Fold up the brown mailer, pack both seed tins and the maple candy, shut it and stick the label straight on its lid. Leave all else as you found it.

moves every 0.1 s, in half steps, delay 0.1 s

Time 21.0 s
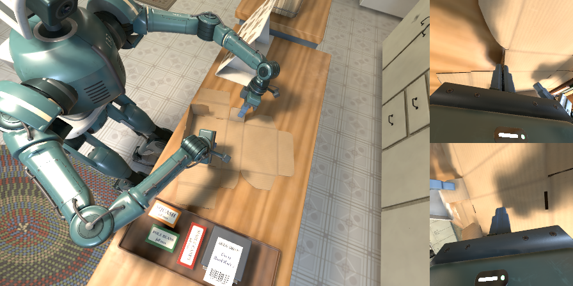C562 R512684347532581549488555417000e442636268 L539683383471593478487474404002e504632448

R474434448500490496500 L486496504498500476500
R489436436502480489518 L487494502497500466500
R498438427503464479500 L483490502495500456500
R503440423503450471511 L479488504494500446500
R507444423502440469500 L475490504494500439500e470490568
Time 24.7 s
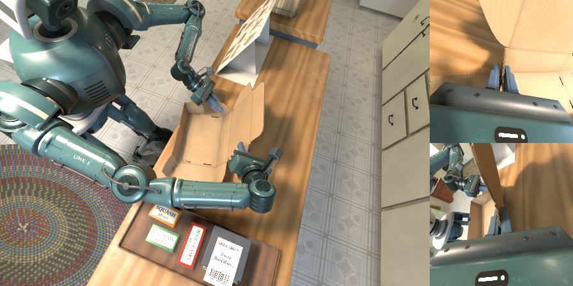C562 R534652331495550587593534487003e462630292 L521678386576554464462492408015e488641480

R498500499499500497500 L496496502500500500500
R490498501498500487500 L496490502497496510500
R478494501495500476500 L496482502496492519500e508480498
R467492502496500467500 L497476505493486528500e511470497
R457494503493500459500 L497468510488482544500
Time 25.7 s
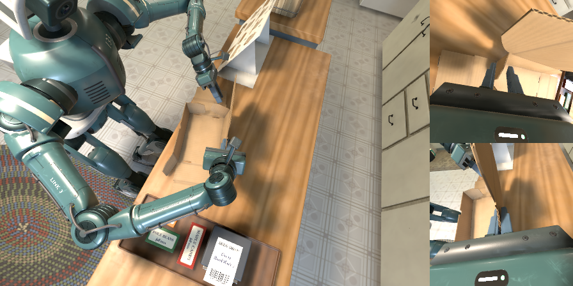C562 R520650333517552584599492485003e441640268 L518668391546581463486465407024e486629486

R498498487509500496500 L428496602474528538500
R498498483512500495500 L433498609477524533495
R499498481514500496500 L454508608483514522500
R498498483513500498500 L478524603489504515480
R498502487511500497500 L491546592491496511500
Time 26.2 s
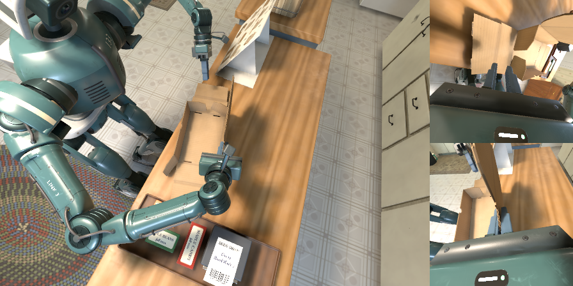C562 R519649330518545587598490485003e438643267 L503667416511580441483442420019e452620508

R499504490 L498560568495494509500
R500506496504500500500 L501568522
R501508498 L505568480
L507560456
R501508503500498500500 L505548455
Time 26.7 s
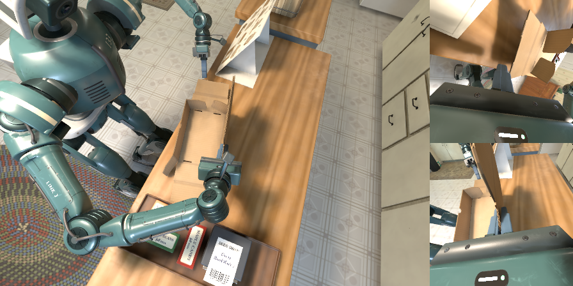C562 R519648328519541589598490484003e437644266 L502682427508578437489438422000e445617510

R501510510496498500500 L504524470503498499500
R502510517488500500500 L501500487
R504510525483500502500 L500484496507498500500
R505506528483500502500 L499474495513500498512
R502502520488500500500 L498454487519500495500
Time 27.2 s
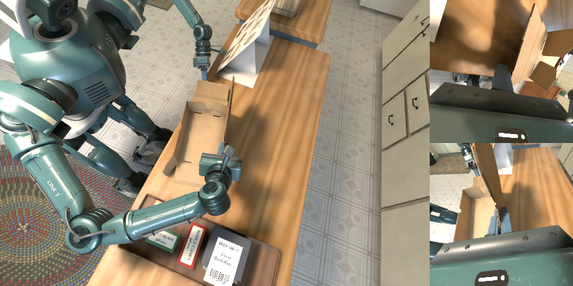C562 R519649331518548586598490485003e439642267 L503686421509579440490440420000e452621508

R499500509 L499436478526500494522
R501500503498500499500 L509424464537500496500
L522422450542500499517e625522438
L531426437547502502500e658512402
R500502500 L534438429549502503517
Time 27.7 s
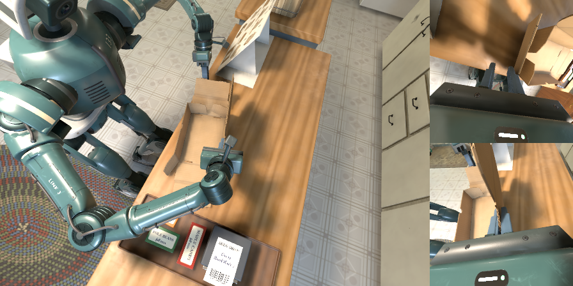C562 R520649333518552583598490485003e441641268 L505671414512592462487464408031e466624502

L527450421546500501500
L518466420540500498506
L506492430524500495500
L498516439508500493500
R497500501 L495530449501500491500
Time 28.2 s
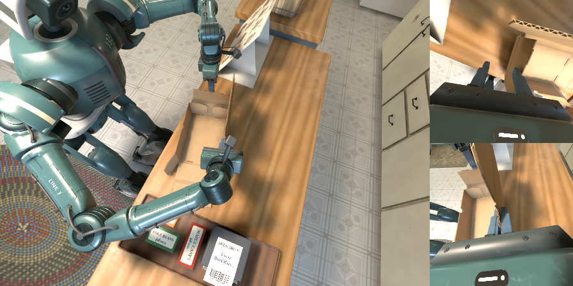C562 R520650333518552583598490485003e441641268 L511660395512599497487499401050e497621469

R495500501499498495500 L494536450500500488500
R483502502498498487500 L496546459497500485500
R475502504498498480500 L501554470498502480500
R475502504496500479500e465508477 L505554484497502477500
R480500502497500485500e472502481 L506548494498500480496
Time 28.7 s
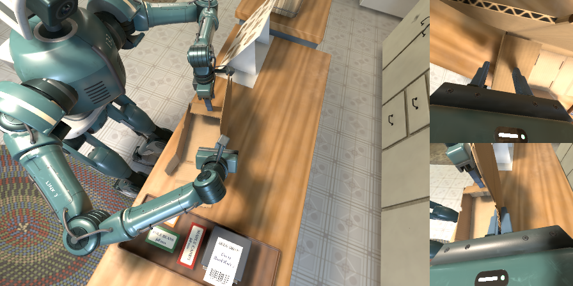C562 R517650334522552583597482486003e437642265 L510669383524597497487500401050e501625459

R487500502499498490500e485498489 L506540501498500483500
Re495502497 L507536504499500486497
R500500500500498500500 L506526506500500488500
L503520506501500491497
L503520506500500493500
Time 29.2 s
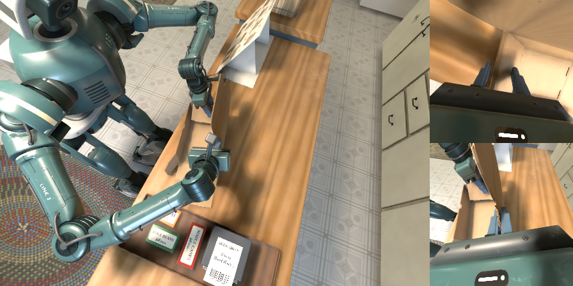C562 R514650334526551582596474486003e433643263 L511678382539592494486499401044e501630460

L505520507501500494500
L504524509501498494500
L505530507501498494497e498506499
L505540507502498492500
L505546507503500490500
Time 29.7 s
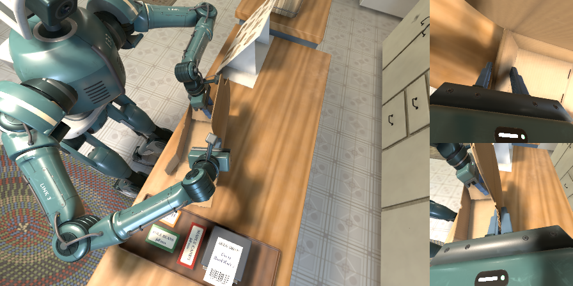C562 R514650334526551582596474485003e433643263 L511681382546588492486498401039e500631461

L504540509
L502526513506498501493
L504514514
L502510513506498501490
L504506514504498500490
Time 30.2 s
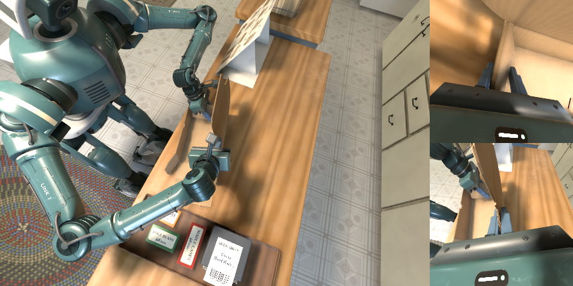C562 R514651335526551582596475486003e433643263 L512687382550586491486498401034e500634461

L503504511504498500490
L503504511504498500490
L502502508504498500490
L501502505504498500490
L502502504504498500490
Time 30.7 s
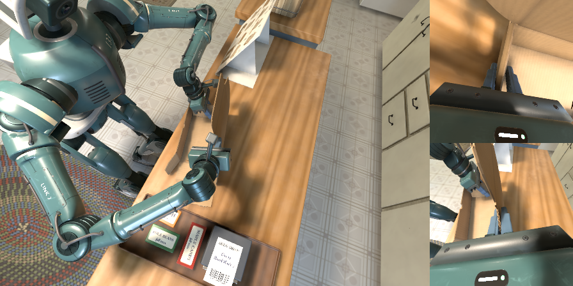C562 R514650335526551582596475486003e433643263 L512687384550586492486499401020e500634462

L502502504502498501491
L502502504502498501492
L501502503503498499492
L501502503503498499493
L500500500503498499495
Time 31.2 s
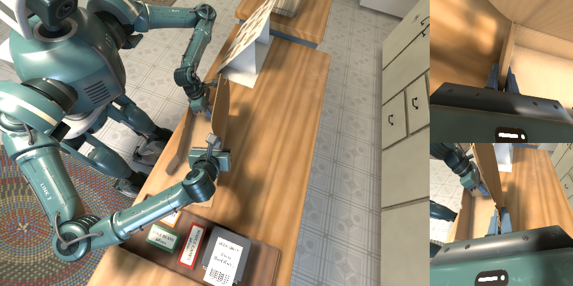C562 R514650334526551582596474486003e433643263 L512687385549587492486499401010e499634462

L500500500502498501495
L501500498500498500500
R499500502498500499528 L503500499500498500508
R500500500 L503502499
R499500497 L502506501
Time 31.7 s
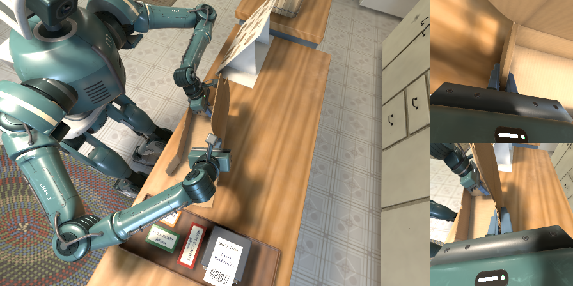C562 R514650334526551582596474486006e433643263 L512687384549587493486500401009e500634462

R498498496
R499496495500500500507
R501496491 L500508500
R503494483 L501514503
R504492472 L501520503
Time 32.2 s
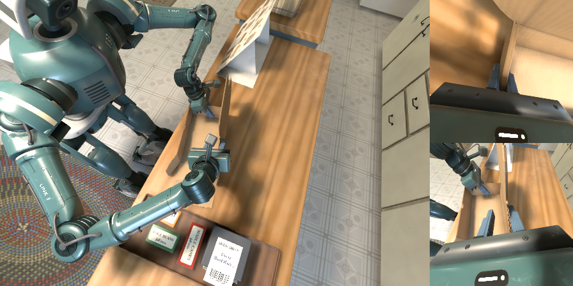C562 R514649333526551582596474486031e432643263 L512687384549587493486500401009e500634462

R507490465500500500503 L500526504
R509490461 L500530504
R510490459 L500536504
R509490461 L500540504
R508492466 L501544505
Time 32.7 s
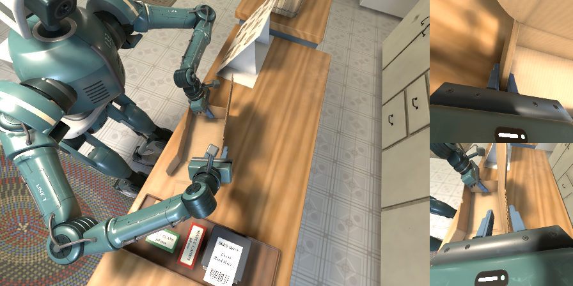C562 R515647324526551582595474486034e432641262 L512688384550586493486500401010e499635462

R508494474 L501544505
R507496483499500502503 L501544505501500498508
R505500491
L503542506
R504502500
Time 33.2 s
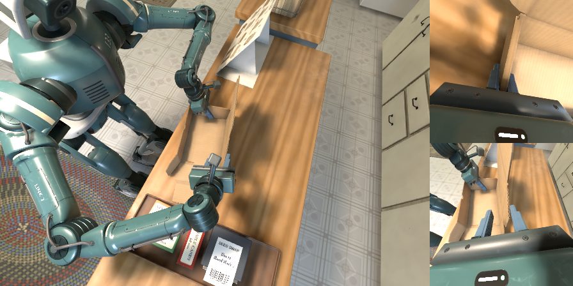C562 R516645318526551582596474486037e432640261 L512689385547588493487499401010e499635462

hold
hold
hold
hold
hold
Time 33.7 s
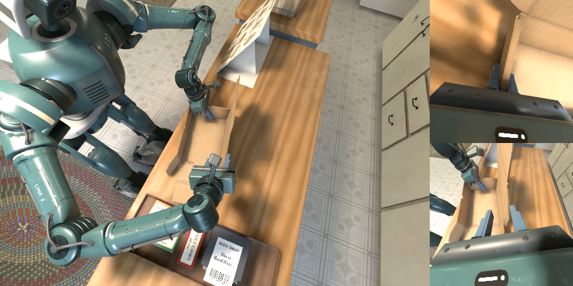C562 R516645318526551582596474486037e432640261 L512689385547588493487499401010e499635462

R506502501
R506504501
R506504501
hold
hold
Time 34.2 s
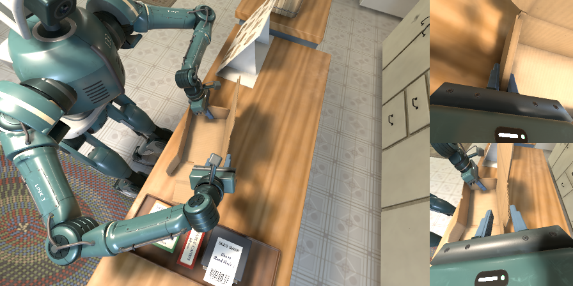C562 R516645318526551582596474486037e432640261 L512689385547588493487500401010e499635462

hold
L507540508
L506544510
hold
hold
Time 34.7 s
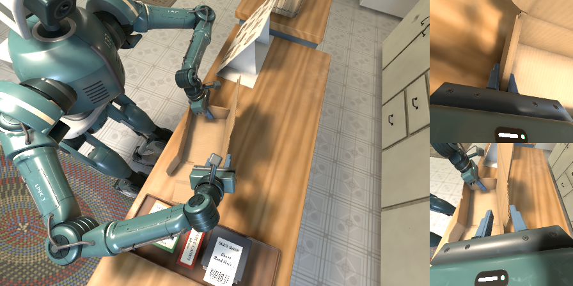C562 R516645318526551582596474486037e432640262 L512690385547588493486499401010e499635462

L506544510
hold
hold
hold
L505544507
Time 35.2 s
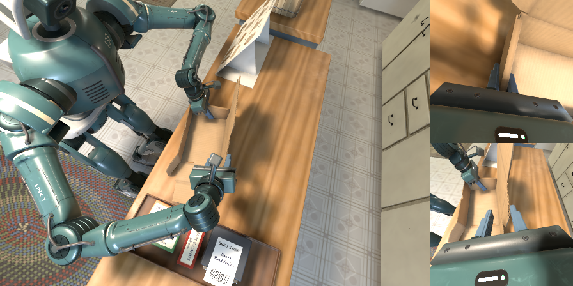C562 R516645318526551582596474486037e432640262 L512690385547588493486499401010e499635462

L505546503
L504546500
L504548500
R505504499502500501500
hold
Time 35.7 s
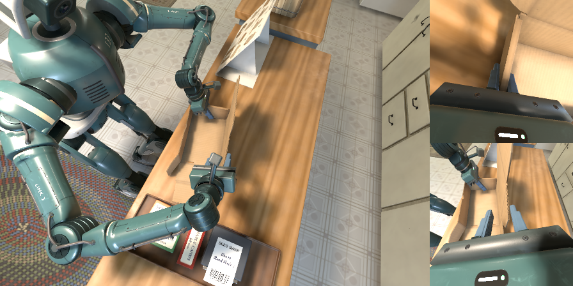C562 R516645318526552582596474486037e432640262 L512690385547588493486500401010e499635462

hold
hold
L504548498
L503550495
hold
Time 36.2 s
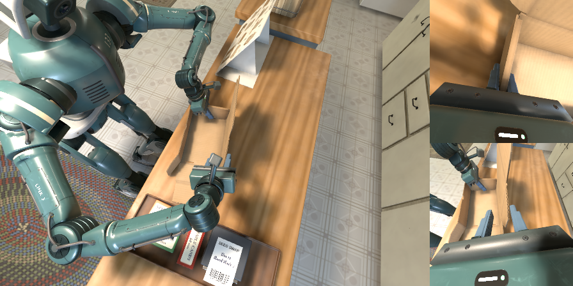C562 R516645318526551582596474486037e432640262 L512690385547588494486500401010e499635462

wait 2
L504534498500502493490
L504522498500504493500e499506502
L503512499e500500504
L502502501500504493511e499498502
L503498502
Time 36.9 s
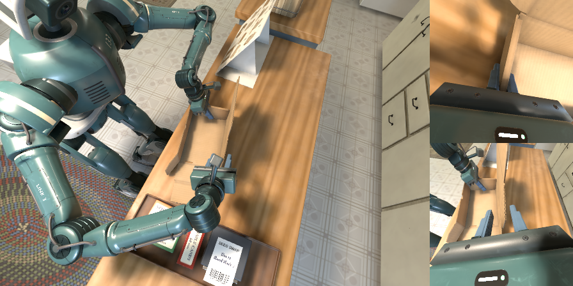C562 R516645318526551582596474486037e432640261 L512690384547588493484500401009e499635462

L502498501
L502500501
hold
hold
L499504502498500499493
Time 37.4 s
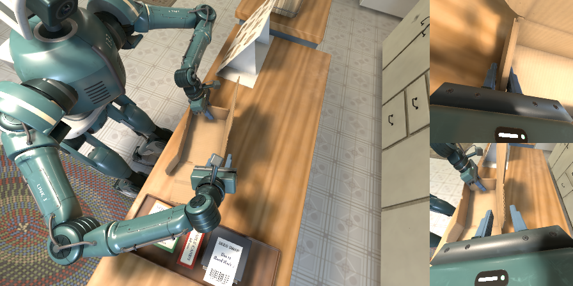C562 R517645318526551582596474486037e432640262 L512688384549587492484500401020e499634462

R500502500500500500497 L499506502498500499480
R498502499500502504500 L502506504
R498504496500506512495 L507506508501502498500
R495512493502518529500e493486492 L518506524501506498500
R494518487504530549493 L529506538500512500500
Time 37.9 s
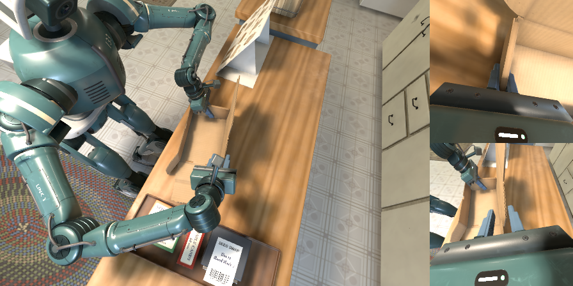C562 R516646318525552581597480483030e432640261 L513688385549587491483500402009e499634463

R491522483504540562500 L534506545500514500500
R492528482505544567494 L531506543500512500500
R494534483505546563500 L523506532500508500500
R497542485504546558483 L515506518
R503558488505550551500e486498492
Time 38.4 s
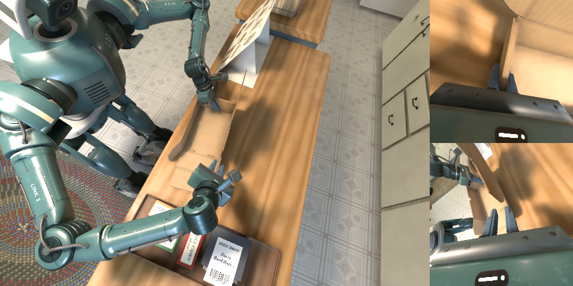C562 R514653313523561575580532449012e430636259 L519688394548587486473500404009e493632476

R507572488507552548500e483506493
R509580489510554547500e489512496
R511578493513554546500e491518499
R512564495515554550500e499510502
R510550499517554551500
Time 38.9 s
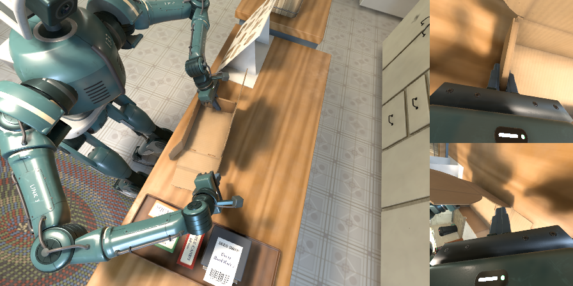C562 R516671311530566569528563427000e427638258 L520688395548587486473500404009e492632477

R510538506519548548500
R511534518518540540500
R512532539514524524500
R507530560509510508500
R477520563502506497500
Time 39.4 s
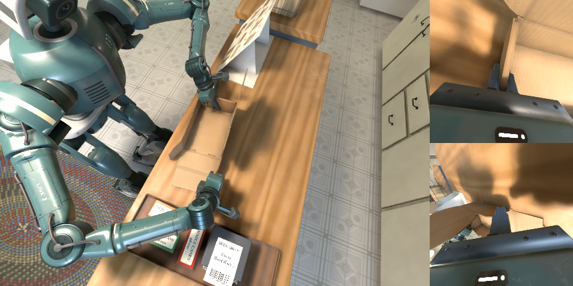C562 R519681316530566569481575436000e429640260 L520688395548587486473500404009e492632477

R447508552493510492500
R440500556474514492500e471462474
R451498569455516495500e516440493
R478496582444516493500e565446524
R501496586443518490500
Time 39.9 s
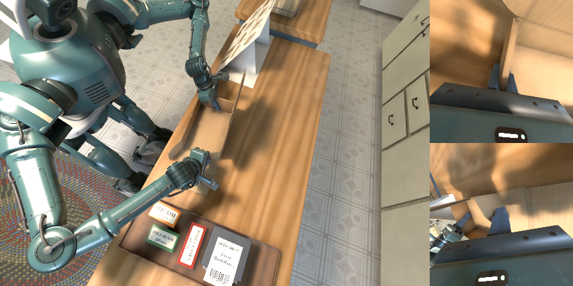C562 R507682333540577550478561424000e426636257 L520688395548587486472500404009e492632477

R530496577449516489500
R548496565458512489500
R558498543469508494500
R559502522480506495500
R540502507490502497500
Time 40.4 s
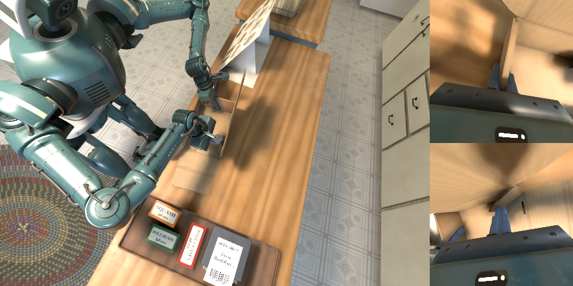C562 R517682349549586513472529408000e452629276 L520688395548587487473500404009e492632477

R511500502498500499500
R462490501509496508500e483490477
R420476502519494515500
R416450482531488522500
R431432456538484526500
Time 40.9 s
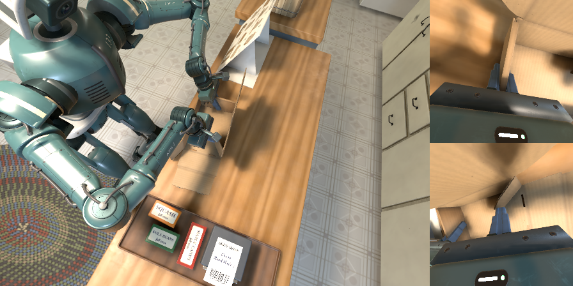C562 R510678350544588520473533410000e451627275 L520688395548587487474500404009e492632477

R433440441531484527500
R419464444520486525500
R401486459509488524500
R386496478502490520500
R387510520497494512500e467492481
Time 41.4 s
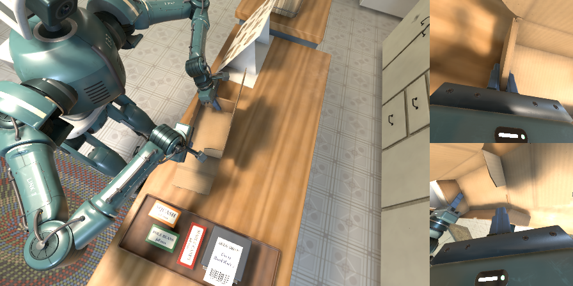C562 R488668338521589541474545415000e431626259 L520688395548587487473500404009e492632477

R395524557 Le501498498
R421546565
R451562548
R483572522
R505568496
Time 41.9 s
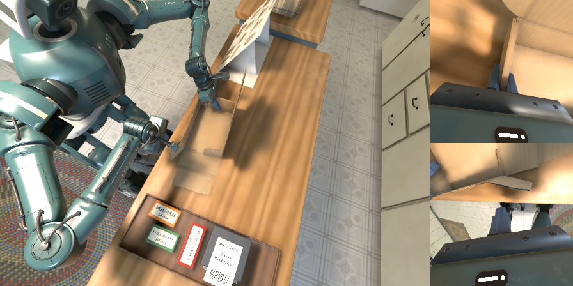C562 R468678350517590540474543414000e430628258 L520688395548587487473500404009e493631476

R526544459
R539516428
R553498424
R564496437
R576496472
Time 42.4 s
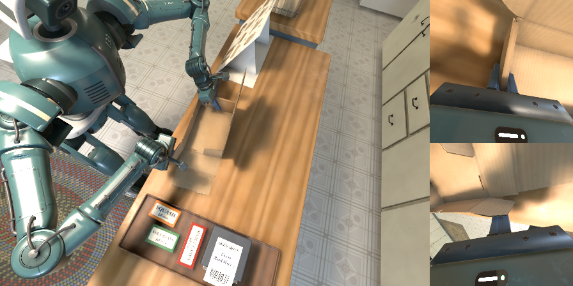C562 R477685336517590541474544414000e423632255 L520688395548587487473500404009e493631477

R583496504
R579498536499500502500e576496541
R566498558497500501500
R539498576493500500500
R515500582493500500500
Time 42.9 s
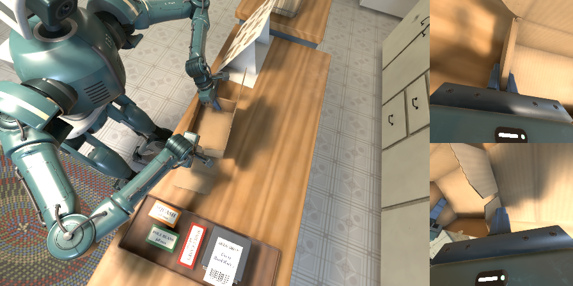C562 R495684342516591539474542413000e436631262 L520688395548587487474500403009e493631476

R489502575493502500500
R474502561495502501500
R477500535 L500506500
R492498509
R526474478503500499500
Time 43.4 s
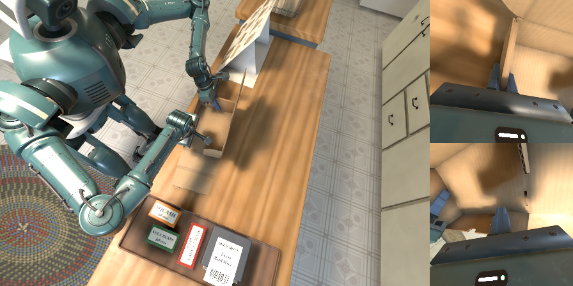C562 R493685357515593534473537411000e449631273 L520688395548587487473500404009e493631477

R553444452505500499500
R551424432514500496500e463476460
R527422425524498495500e443482447
R509448448519498495500
R503480479
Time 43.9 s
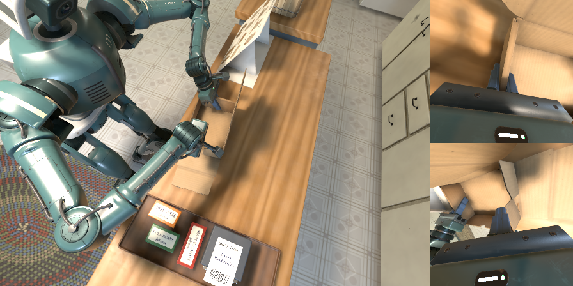C562 R501669343518587545475548416000e442627266 L520688395548587487473500404009e493631477

hold
hold
hold
hold
R500500500
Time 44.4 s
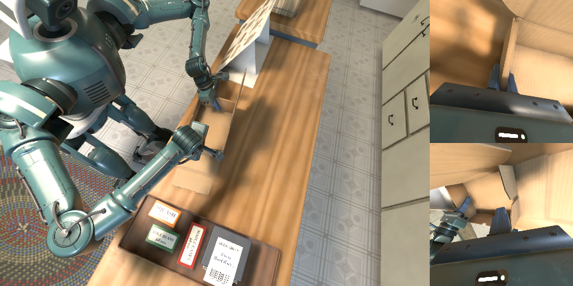C562 R501668342518587546476550417000e439626264 L520688395548587487473500404009e493631477

R498500499
hold
hold
hold
R495492453505494496500 L500506500495500501500
R489486403511488493500 L502504501487500502500
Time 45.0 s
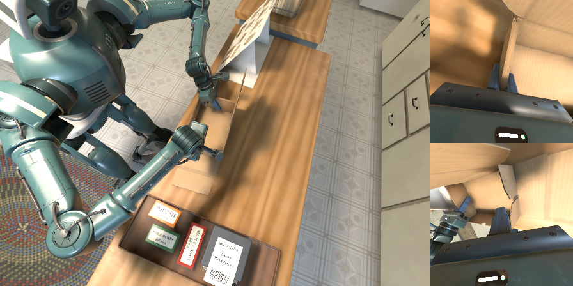C562 R501668341518587546476550417000e439626264 L520688395548587486473500404009e493631477

R484486380512490491500 L502504501486500504500
R482494386511492493500 L502504501487500502500
R479504389510496499500 L502504501489500503500
R474518393510502503500e427502474 L500504500490500501500
R472540401509506505500 L500504500493500500500
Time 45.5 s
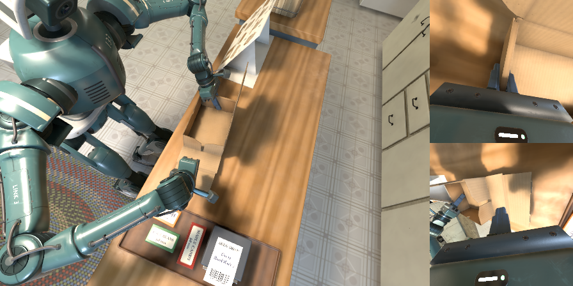C562 R496666312519580556484559421000e419629253 L520688395545586477473489404009e489631481

R476560422507508504500 L500506500496500500500
R491572467502506504500
R505572515
R515562543
R515548543
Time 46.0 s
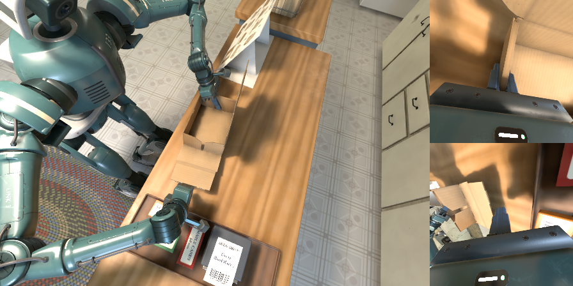C562 R493682302520579558479562424000e409633251 L520688395545586476473487405009e488631483

R511524529 L500506500504500498500
R505502515497500501500 L501504498511500497500
R501488505495500501500 L499506497516500496500
R501478505489500503512 L499506497517500494500
R504462509484502504500 L499506497512500495500
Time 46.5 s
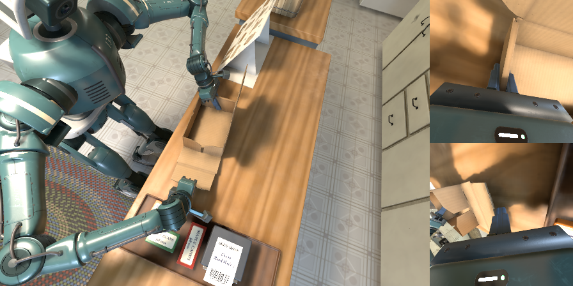C562 R495685307520580556479559422000e413636252 L520688395547587483473496404009e490631480

R506444517479502504520e532460505
R509428528469500505500e547452511
R510420538461502508534e571448525
R513426549457502507500e586442535
R515436557452502507536
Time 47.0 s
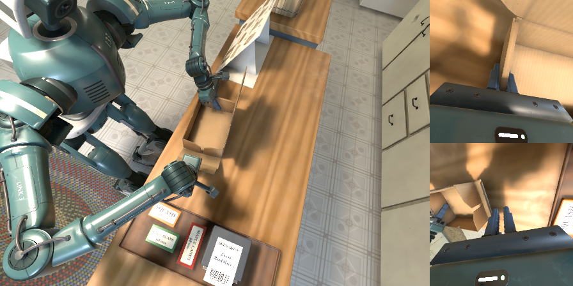C562 R497669314515593533475536410015e424626255 L520688395548587486473499404009e492631477

R518448566453502505500
R521460572457502503521
R518484568470500499500
R515506562483500497500
R514522556494500494500 L500506500501500498500
